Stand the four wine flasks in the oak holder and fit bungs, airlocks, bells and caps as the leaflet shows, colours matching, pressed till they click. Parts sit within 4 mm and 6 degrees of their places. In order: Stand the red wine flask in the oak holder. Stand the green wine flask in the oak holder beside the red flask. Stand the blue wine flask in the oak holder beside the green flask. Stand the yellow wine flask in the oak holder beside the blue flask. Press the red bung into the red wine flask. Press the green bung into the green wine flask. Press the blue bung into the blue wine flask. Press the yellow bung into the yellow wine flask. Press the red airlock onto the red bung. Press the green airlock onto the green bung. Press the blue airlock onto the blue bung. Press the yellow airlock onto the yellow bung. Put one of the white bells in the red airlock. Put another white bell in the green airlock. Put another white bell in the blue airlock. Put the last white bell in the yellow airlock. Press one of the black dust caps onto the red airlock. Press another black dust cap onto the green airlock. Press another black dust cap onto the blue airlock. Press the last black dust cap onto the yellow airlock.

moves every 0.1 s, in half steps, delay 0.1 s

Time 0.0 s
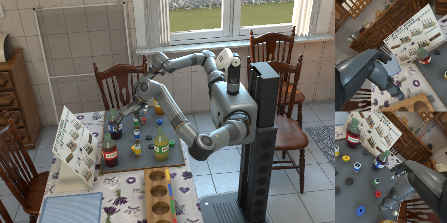C532 R459769737500600500402500483096t517487622i529606624m506607625r482607621e554744794 L447745614501600500599499517096t517513622i529394623m506393625r482393621e527738559

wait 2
Rr501490501
Rr504458495
Rr505437468
Rr503450449
Rr501479455
hold
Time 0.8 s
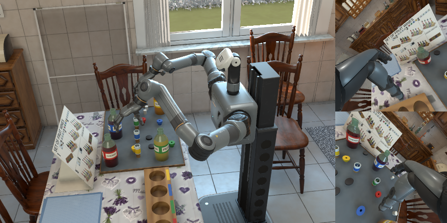C532 R459769736500600500402500483096t517487622i529606624m506607625r487540580e554744794 L447745614501600500599499517096t517513622i529394623m506393625r482393621e527738559

Rr500500492
hold
R500494500r500500499 L500494500
R500480500e500482500 L500480500e500482500
R500464500e500464500 L500464500e500464500
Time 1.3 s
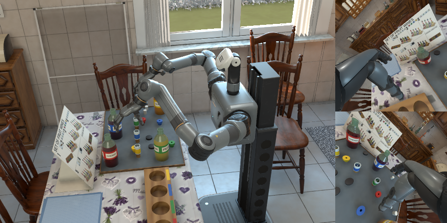C532 R459769736501600500402501483096t517487622i529606624m506607625r487540567e554742794 L447744614501600500599499517096t517513622i529394623m506393625r482393621e527737560

R500452500e500456500 L503452500e500456500
R502452499e499458498 L503452500e498456501
R500456500e500460500 L500456500e498460501
R500462500e500462500 L498464501e500462500
R500472500e503464500 L500472500e502466496
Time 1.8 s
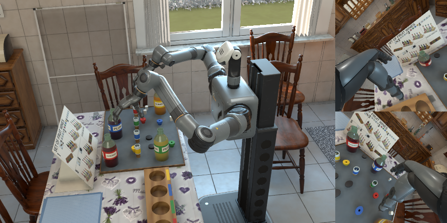C532 R459756736500600500402500483096t517487622i529606624m506607625r487540567e553731794 L447732614501600500599499517096t517513622i529394623m506393625r482393621e527725560

Re503478500 Le502480496
hold
hold
hold
hold
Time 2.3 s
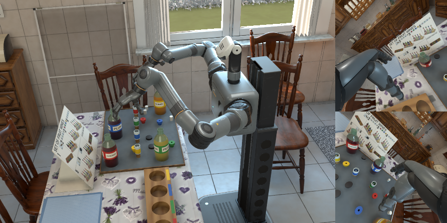C532 R459754736500600500402501483096t517487622i529606623m506607625r487540567e554728794 L447730614501600500599499517096t517513622i529394623m506393625r482393621e527723559

L500498500 B499500499
B496500493
B490500482
B484500468
R506498505 L506496505 B477501456
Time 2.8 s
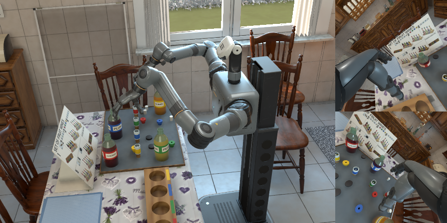C532 R463754740501600501401501486096t517487622i529606623m506607625r487540567e563728796 L448730618501600500599499514096t517513622i529394623m506393625r482393621e526723563

R508498507 L505496506 B472502445
B467502438
B463502433
R502498499 B460503428
L503498498 B458503423
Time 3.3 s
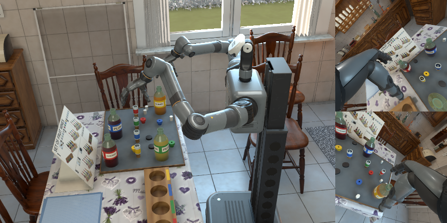C532 R499754768501600500400501508096t517487622i529606623m506607625r487540567e612729799 L457730653501600499600499492096t517513622i529394623m506393625r482393621e520723582

R503498500 B458503422
B459503426
B460503427
B463503432
B466502439
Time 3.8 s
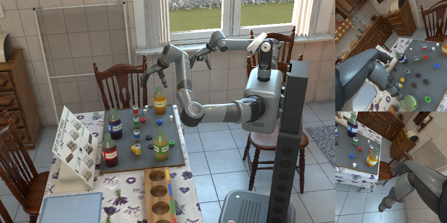C532 R554754790500600500407500536096t517487622i529606623m506607625r487540567e670729788 L480729692500600499593499463096t517513622i529394623m506393625r482393621e520723605

B471502449
B476501459
R493500498 B482501467
L495502496 B488501479
hold
